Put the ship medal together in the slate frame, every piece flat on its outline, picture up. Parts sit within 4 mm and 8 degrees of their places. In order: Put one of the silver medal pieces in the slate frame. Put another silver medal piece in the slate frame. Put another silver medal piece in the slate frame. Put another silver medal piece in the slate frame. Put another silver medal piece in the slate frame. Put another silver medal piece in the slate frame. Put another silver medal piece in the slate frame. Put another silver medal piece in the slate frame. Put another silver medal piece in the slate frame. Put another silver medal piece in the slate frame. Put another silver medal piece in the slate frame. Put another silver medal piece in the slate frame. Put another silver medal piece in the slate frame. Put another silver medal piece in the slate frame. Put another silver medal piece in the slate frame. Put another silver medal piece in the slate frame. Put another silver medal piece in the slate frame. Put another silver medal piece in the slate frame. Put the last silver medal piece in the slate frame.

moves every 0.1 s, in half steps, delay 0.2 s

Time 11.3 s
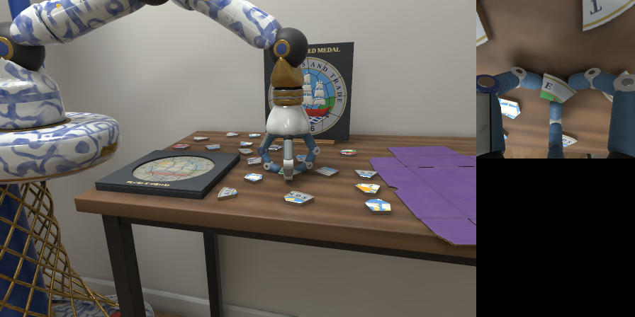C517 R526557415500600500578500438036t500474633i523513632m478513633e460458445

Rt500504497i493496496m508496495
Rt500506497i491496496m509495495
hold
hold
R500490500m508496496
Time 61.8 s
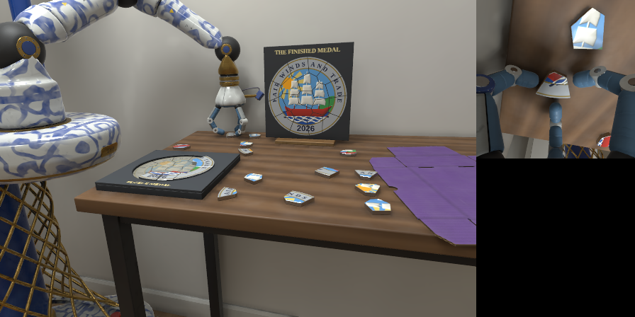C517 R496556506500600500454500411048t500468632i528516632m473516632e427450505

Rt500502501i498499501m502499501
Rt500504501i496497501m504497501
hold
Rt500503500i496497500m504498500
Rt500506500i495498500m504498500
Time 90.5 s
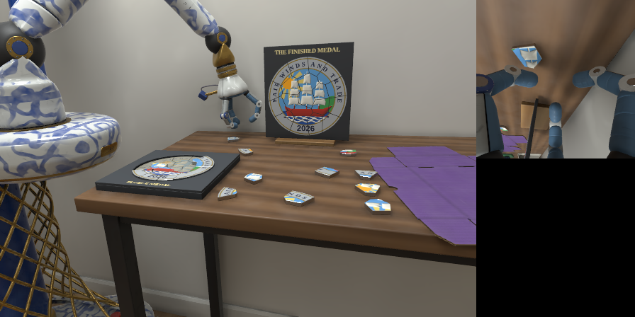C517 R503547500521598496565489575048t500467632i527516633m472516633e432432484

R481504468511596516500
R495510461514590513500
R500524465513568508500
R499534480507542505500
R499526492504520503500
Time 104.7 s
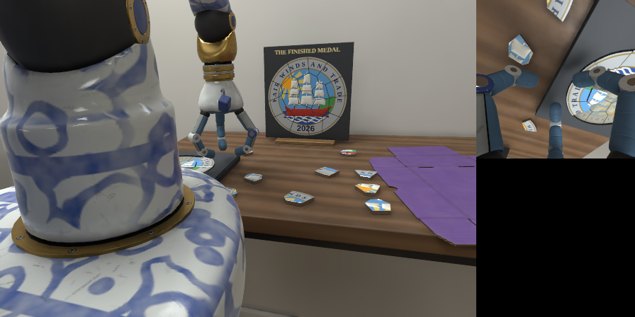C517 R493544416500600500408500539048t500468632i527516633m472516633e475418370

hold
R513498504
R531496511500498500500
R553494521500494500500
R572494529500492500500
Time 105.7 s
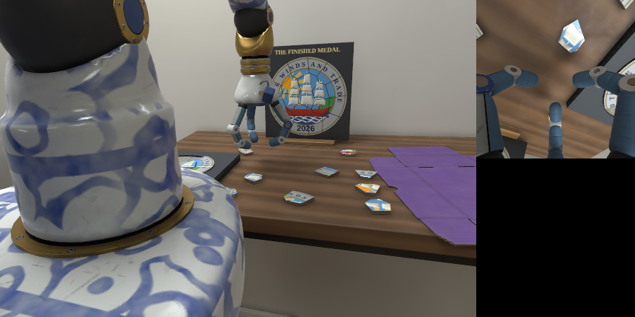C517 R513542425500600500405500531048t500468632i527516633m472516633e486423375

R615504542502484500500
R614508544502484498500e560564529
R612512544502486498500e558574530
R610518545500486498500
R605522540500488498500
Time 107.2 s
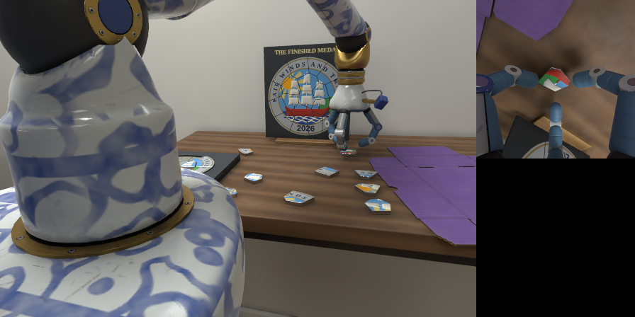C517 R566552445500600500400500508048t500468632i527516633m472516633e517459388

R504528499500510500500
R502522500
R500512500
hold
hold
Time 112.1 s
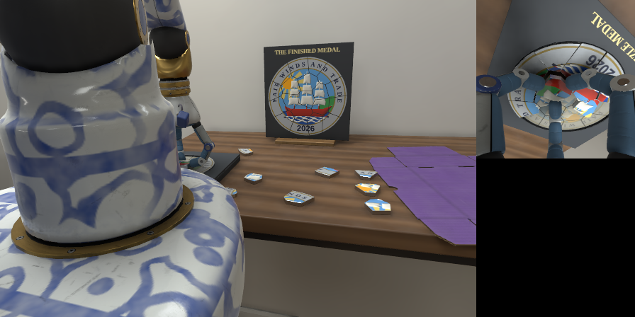C517 R470551418500600500403500524031t500477631i520511632m479511631e466420374

R500502500t500501500i498499499m502499499
Rt500499500i501500500m499500500
Rt500499500m499501500
Rt500498500i501501500m499501500
Rt500497500i502501500m498501500
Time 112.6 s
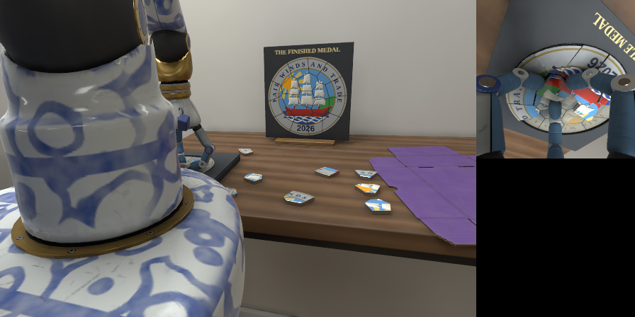C517 R470552418500600500403500524033t500475632i521511632m478512632e467421375

Rt500494500i506504500m495503501
Rt500494500
Ri504503500m496503500
Rt500498501
Rm498502501
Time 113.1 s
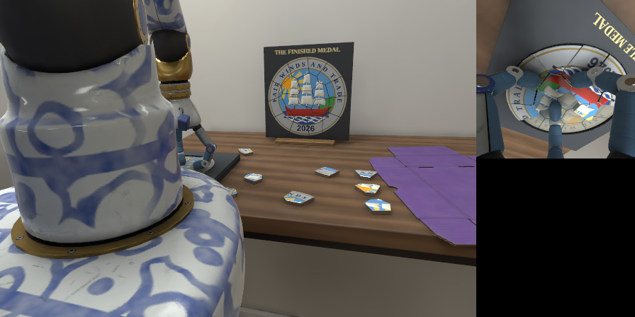C517 R470552418500600500403500524044t500469632i526514632m474514632e467421375

Rm499501501
hold
hold
R502486500
R509472497
R532466491500496500500
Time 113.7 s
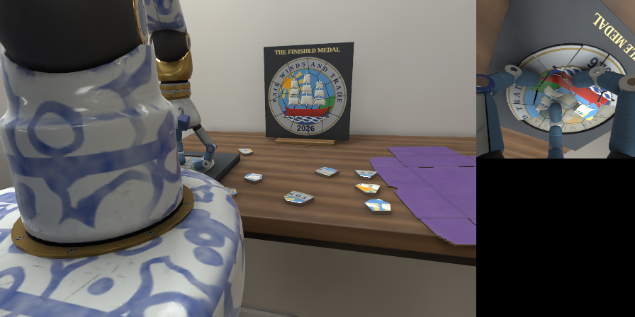C517 R470552418500600500403500524047t500468633i527515632m473516632e467421375

R563470486500492500500e524482476
R592480481500488500500
R610490476498484500500
R618502474498484500500
R612512477500486500500
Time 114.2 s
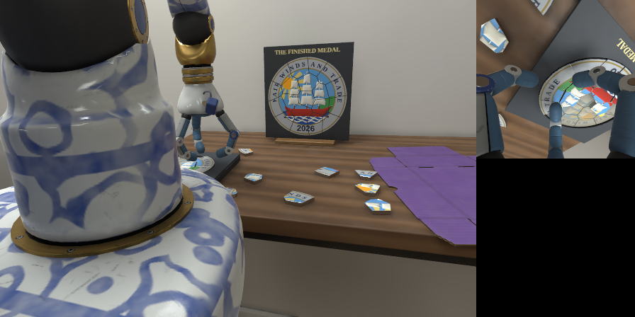C517 R485545415500600501402500518048t500468633i527515632m472516633e472417369

R578530483500490500500
R544542489500494500500
R517532497
hold
R498500500500500498500
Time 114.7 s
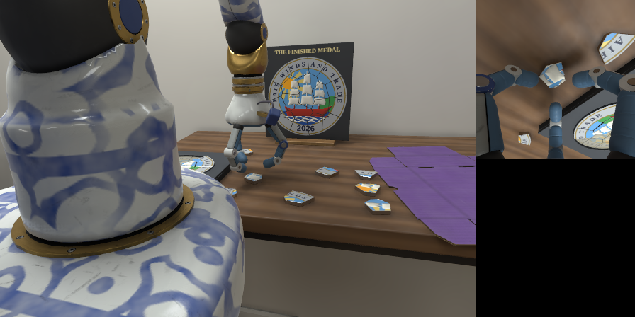C517 R506551410499600500400499508048t500468633i527515632m472516633e487420371

hold
hold
R504512499500506500500
R506526499500512500500
R504530501500510500500
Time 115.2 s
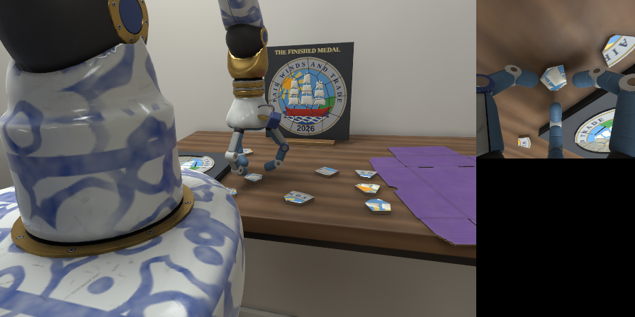C517 R506552410500600500400500509048t500468633i527515632m472516633e487421372

R502524500
hold
R500504498
hold
Rt500502500i498499500m502498500
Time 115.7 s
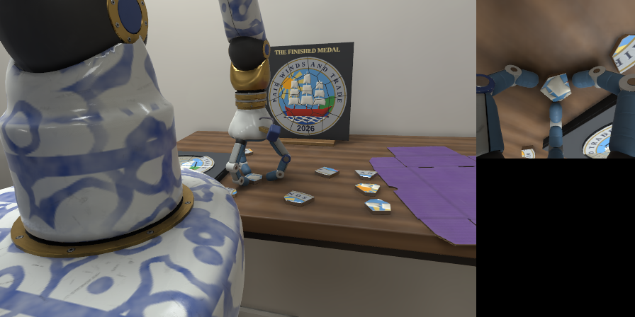C517 R507557411500600500401500514048t500468633i527515632m472516632e489424376

Rt500504500i496498500m504497500
hold
Ri496498501m504498501
Rt500506501i496498501m503498501
Rm504498501
Rt500504500i496498500
Rt500498500i499500500m500500501
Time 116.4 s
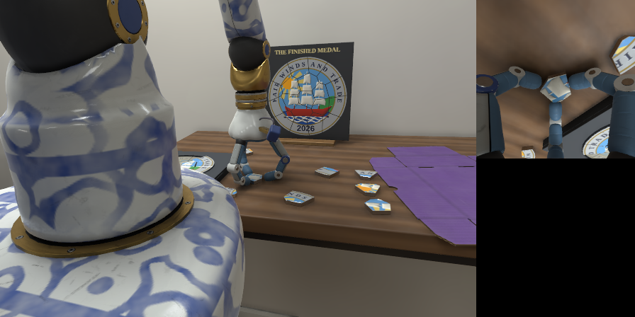C517 R507557410500600500401500514037t500473632i523513632m477513632e489424376

Rt500500498i496498498m503498498
Rt500503497i493496496m507496496
Rt500506497i491495495m509495495
Rm508496496
Rm507496497
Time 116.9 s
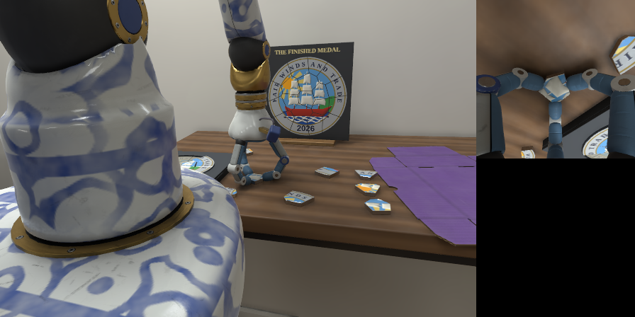C517 R507558410500600500401500514031t500476631i520511631m479511631e489424376

hold
Ri493496496
R500498500
R500488500
R498472502
R489448504500498500500
R472434511500496500500
R433446523500492500500
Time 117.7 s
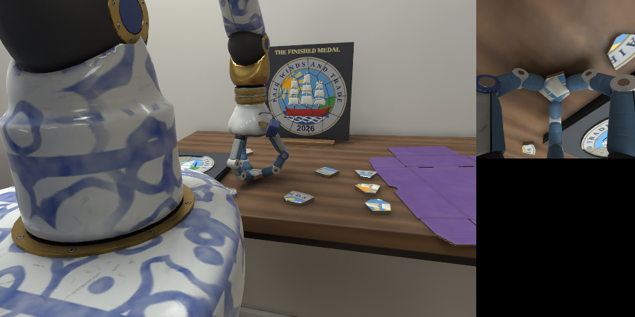C517 R507554410500600500401500514031t500476632i520511631m479511631e488423374

R396470537500488500500e438488497
R377490544498486500500
R375498545500486500500
R379506542500488500500
R388514540500490500500
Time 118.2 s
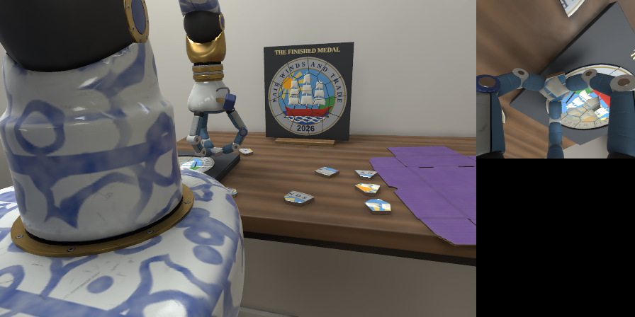C517 R484544418500600500400500505031t500476632i520511631m479511631e475417370

R420528527500492502500
R460534511i493495496
R489524504
R498508502502500500500
hold
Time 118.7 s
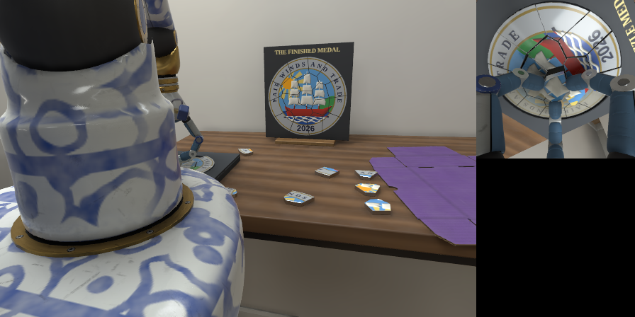C517 R463550425500600499400500498031t500476632i520511631m479511631e464422377

hold
R502502498
R503506496500502500500
R503506496
R502504500t500504498i495496497m505496497
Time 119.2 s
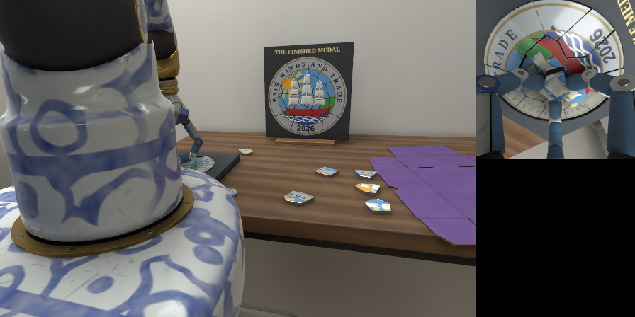C517 R463551425500600500400500498031t500476632i520511631m479511631e464423378

Rt500501499i498499499m502499499
R500500500t500499500i501500500m499500500
Rt500499500i501501500m499501500
Rt500498500i501501500m498501500
Rt500498500i502501500m498501500
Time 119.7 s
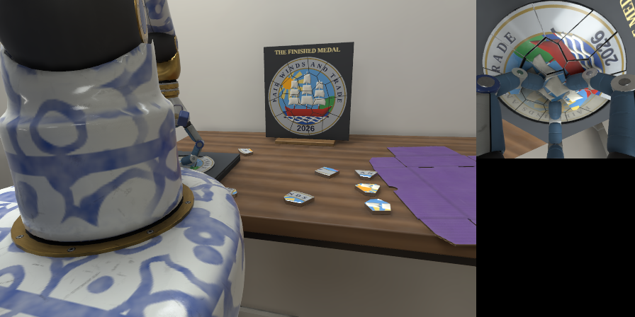C517 R464552425500600500400500499034t500474632i521511632m478512632e464423378

Rt500494500i506504500m495503500
Rt500495501i506504501m495503501
Rm496503501
hold
hold
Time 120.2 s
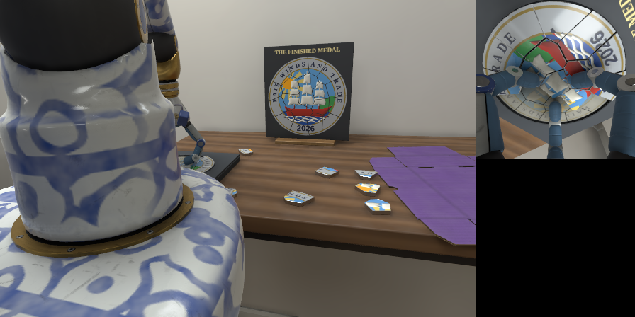C517 R464552425500600500400500499045t500469632i526515632m474515632e464423378

hold
R502484500t500499501i502501502m499501501
R511468498500502500500i502502502
R540464493500510500500i501501501
R575470489500520500500
R606480486500530500500
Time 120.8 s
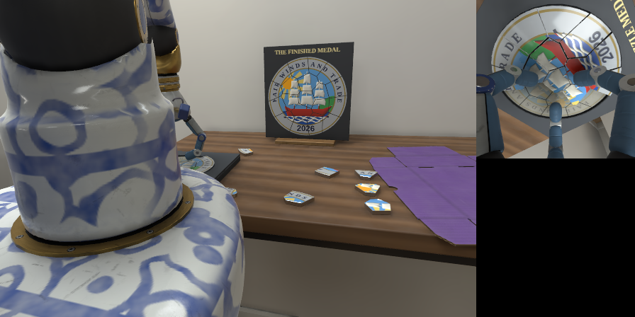C517 R465548425500600500400500500050t500468634i529517634m472516633e465422376

R621486482500538500500e542494489
R627490481500544500500e541500495
R629492482500548500500
R631496480498548500500
R629500480498550498500
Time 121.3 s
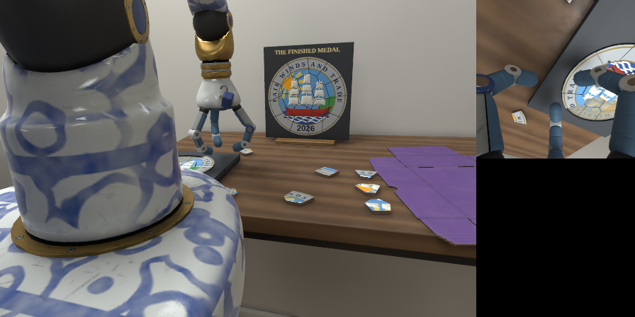C517 R494543421500600500405499531050t500467634i529517634m472516634e475419372

R629506482500548498500
R627510481500546498500
R629512482500542498500
R621516482500536498500e554536519
R588530487500526498500
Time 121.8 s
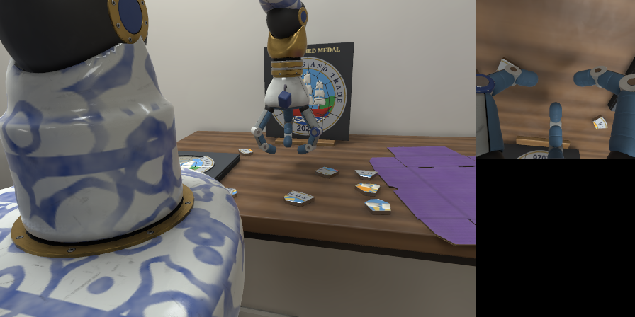C517 R528544416499600500427500568050t500467634i529517634m472516634e489423374

R550542492500514498500
R519532497500506498500
hold
hold
hold
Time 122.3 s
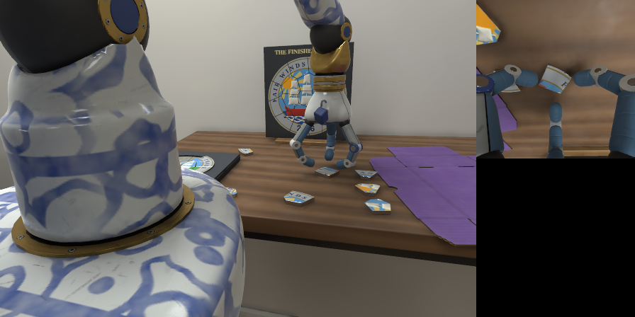C517 R545552414500600500439500580050t500467634i529517634m472516634e500431378

R500500500
hold
R500506500500502500500
R500520498500504500500
R500528498500504500500
R500528498
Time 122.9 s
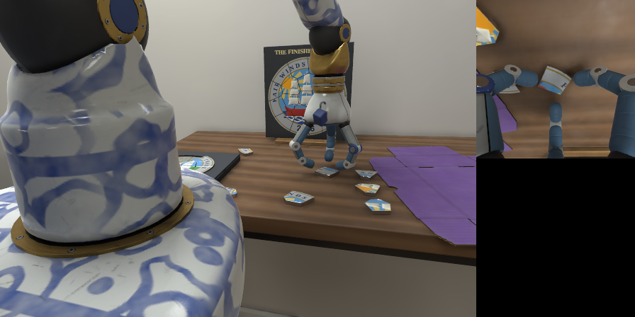C517 R545553414500600500440500580050t500467634i529517634m472516634e500431379

R500518500
hold
hold
Rt500503499i497498500m503499500
Rt500505499i495497500m505497500
hold
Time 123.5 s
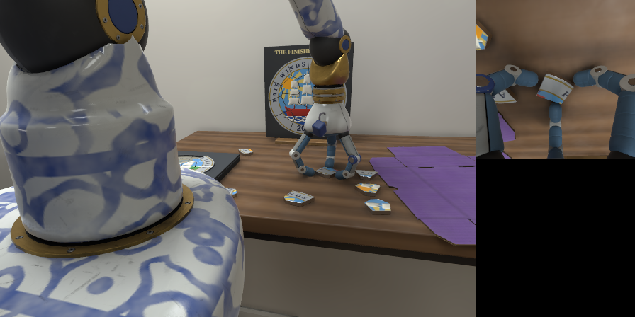C517 R545557413500600500441500581050t500467634i529516633m472516633e502434380

Ri495497500m505497500
R500504498i495497500m504498500
Rt500505500i499500500m500500501
Rt500502500i499500500m501500500
Rt500504498i496498498m504498498
Rt500505497i492495496m508495496
Rt500507497i490494495m510494495
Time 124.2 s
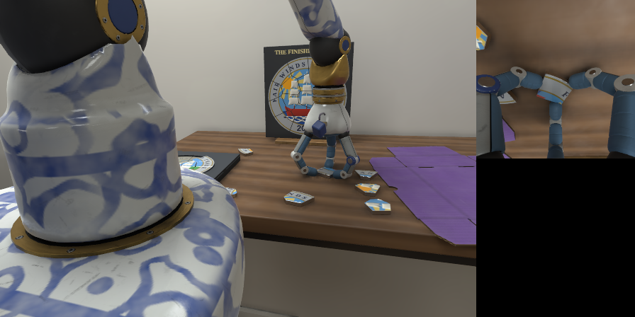C517 R545557413500600500441500581038t500474633i523514633m477514632e502434380

Rt500506497
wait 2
R500488500
R498474500500502500500
R490450500500504500500
R475436504500508500500
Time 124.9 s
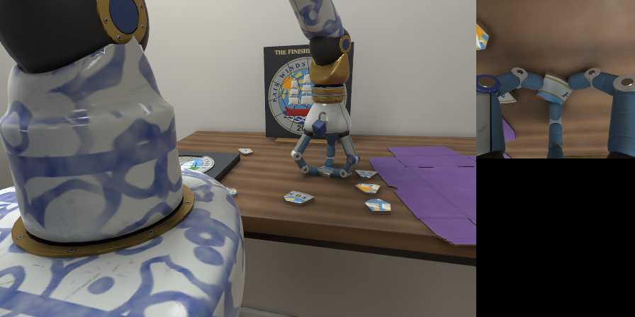C517 R545556413500600500441500581036t500475632i523513632m477513632e502434380

R436446509500514500500
R396468515500518500500
R373482517500520500500
R371488518500522500500
R371492516500524502500e420482494
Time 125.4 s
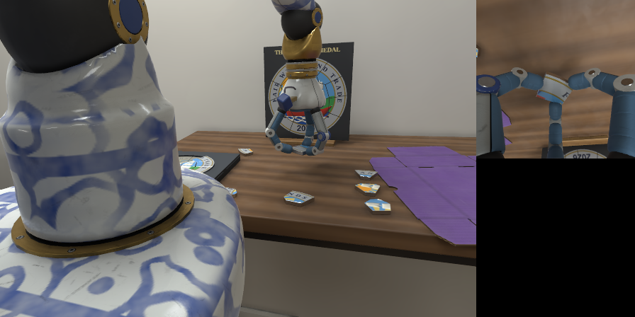C517 R529545415501600501451500587036t500475632i523513632m477513632e491425376

R371494516500526502500e422486495
R371496516500526500500
R373498517500526500500
R373500517500526502500
R371504518500524502500
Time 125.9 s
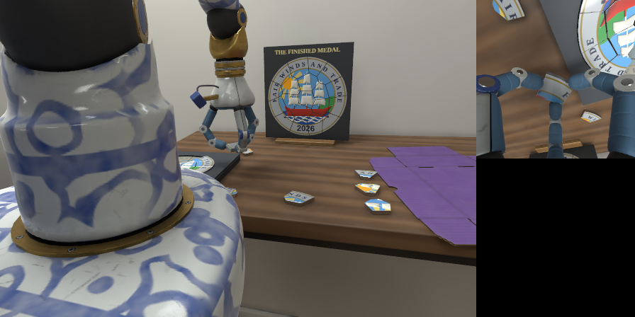C517 R495543420501600501471500596036t500475632i523513632m477513632e470419373

R371506518500522500500i490496496m510496496
R373508517500522500500
R377510517500520500500
R388514515502516502500e435520499
R421524511502510502500e452522506
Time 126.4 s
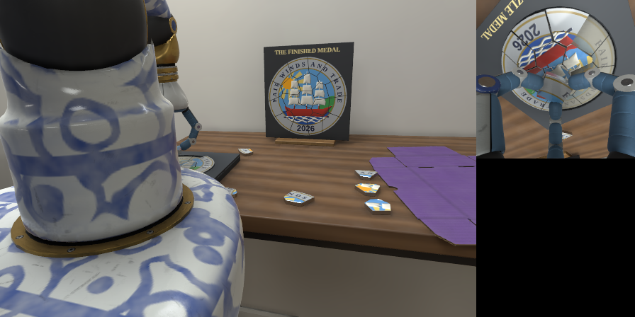C517 R461545424501600500492500600036t500475632i522513632m477513632e452420372

R461532505500506502500
R489524502
hold
R500498498502500500500
hold
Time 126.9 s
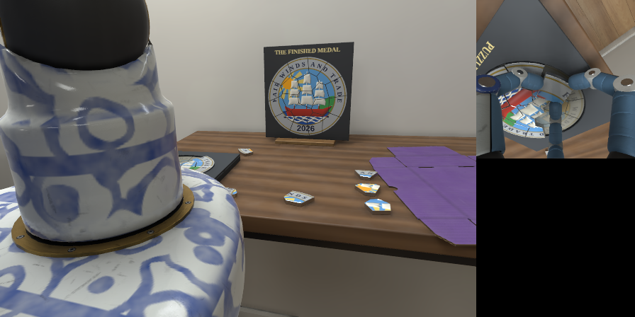C517 R447551426500600499499501600036t500475632i522513632m477513632e441426374

Rm511497494
R502500500
R500504498
R499506496502498500500
R499506496
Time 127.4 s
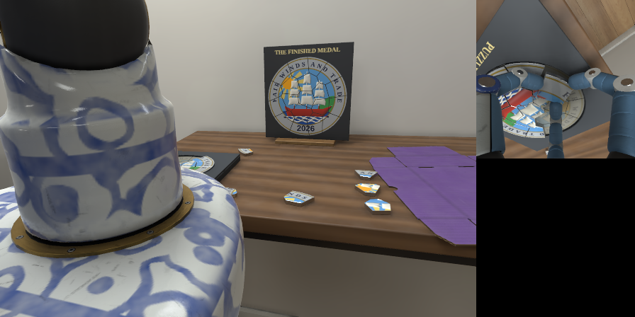C517 R447551426500600500499500600036t500475632i523513632m478513632e442426374

R500504498t500504498i492497496m508497496
Rt500501499i497499499m503499499
Rt500499500i501500500m499500500
Rt500499500i501501500m499501500
Rt500498500i501501500m499501500
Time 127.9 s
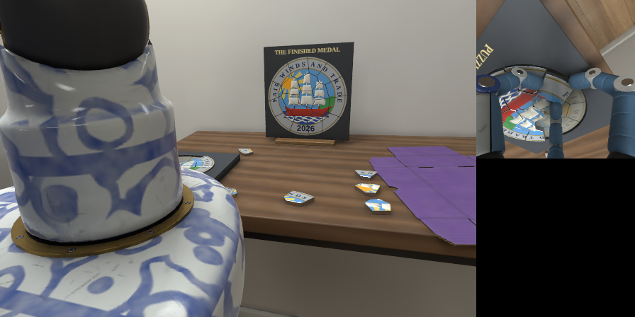C517 R447552425500600501498499600037t500474632i523514633m477514632e442426374

Rt500496500i503502500m497502500
Rt500495500i504502500m496502500
hold
Rt500498501
hold
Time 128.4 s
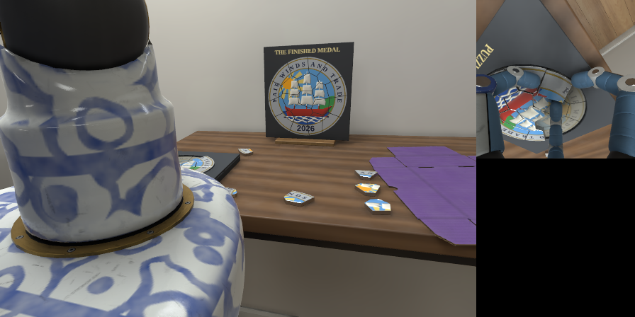C517 R447552425500600501498499600045t500470632i527516633m474516632e442426374

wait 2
R500490500
R500480498
R491482490
R481492482
R475500479
R477502480
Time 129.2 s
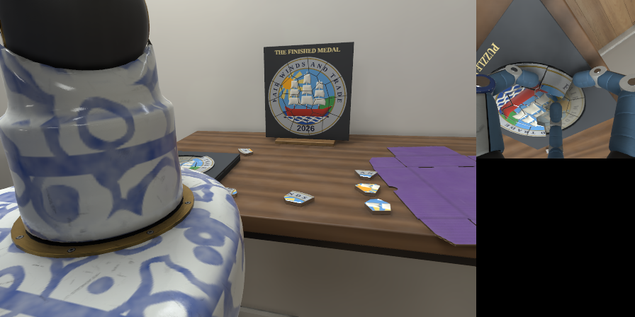C517 R446549424499600501498499600048t500468633i528516633m473516632e442424372

R486506487
R495510495
R498514500
R498512500
R498502500
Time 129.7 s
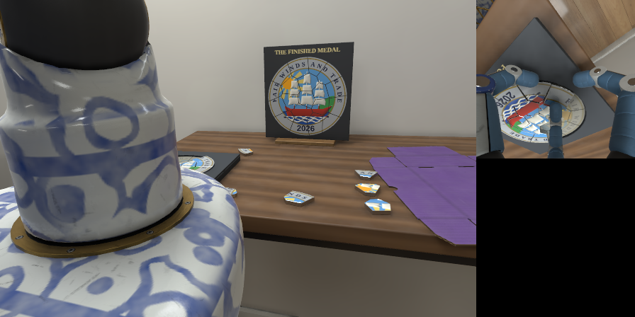C517 R441550421500600501498499600048t500468633i528516633m473516632e440424370

R502492500
R513486508
R522490516
R527494523
R525498521
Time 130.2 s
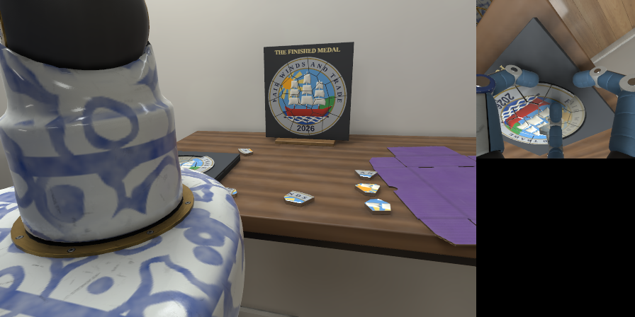C517 R442550421500600501498499600048t500468633i528516633m473516632e440424371

R516500513
hold
hold
hold
R504486499
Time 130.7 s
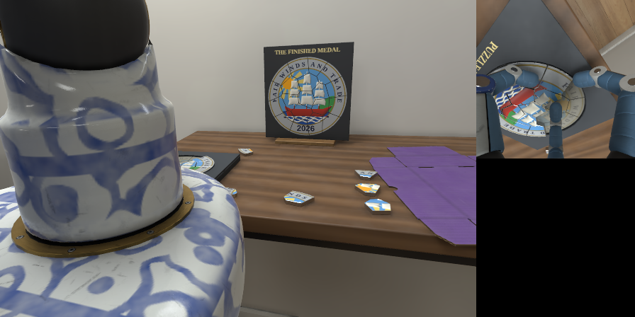C517 R447550425500600501498499600048t500468633i528516633m473516632e443425373

R513474498
R542476493500496500500
R575486487500494500500
R603492481498490500500
R615492481498488500500
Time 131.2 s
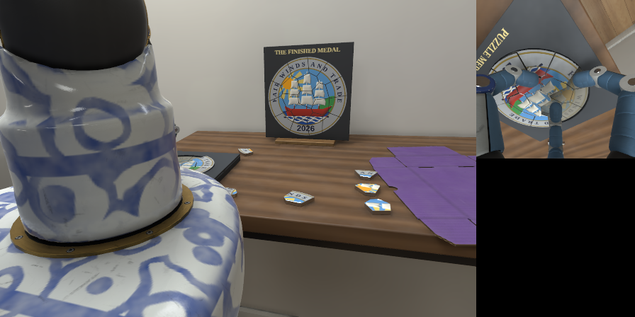C517 R453546424500600501496499600048t500468633i528516633m473516632e445422371

R621492480498484500500e560490504
R621492478500484500500e558492504
R621494478500482500500e560496504
R623496481498482500500
R623498481498482500500
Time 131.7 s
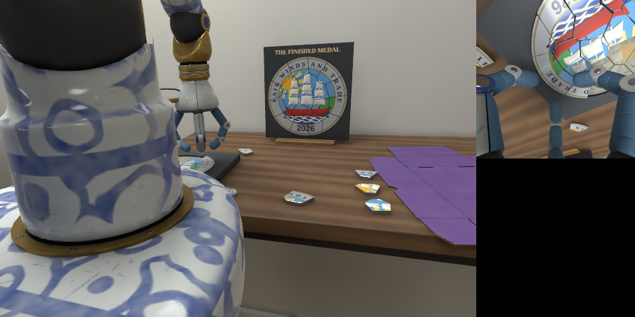C517 R483544419499600501484499599048t500468633i528516633m473516632e461419372

R621498480500482498500
R621500478500480498500
R623502479498480498500
R623506481498482500500
R621506480500482500500
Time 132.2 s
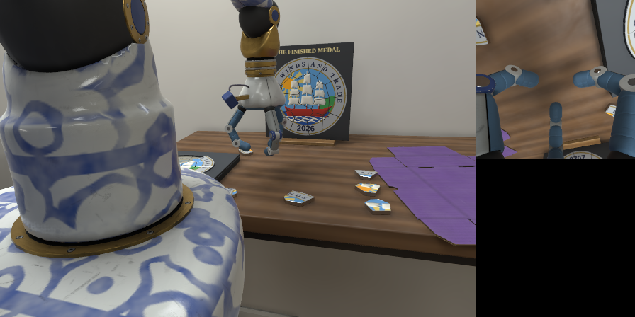C517 R515543414499600500467499594048t500468633i528516633m473516632e479420373

R621506480500482498500e566528507
R621508480500484498500e566532507
R619510480500486498500e568538506
R615514481500488500500
R582528486500492498500
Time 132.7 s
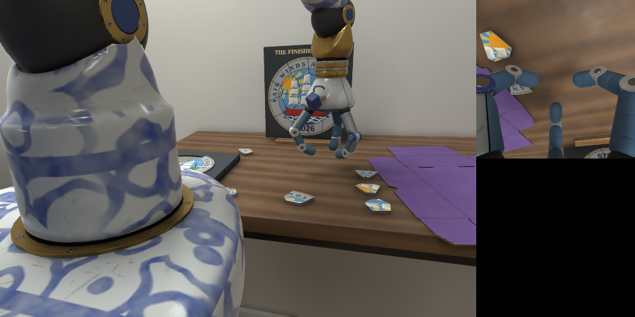C517 R547545409499600500453500588048t500468633i528516633m473516632e497427375

R544540491500496498500
R514530498
hold
hold
hold
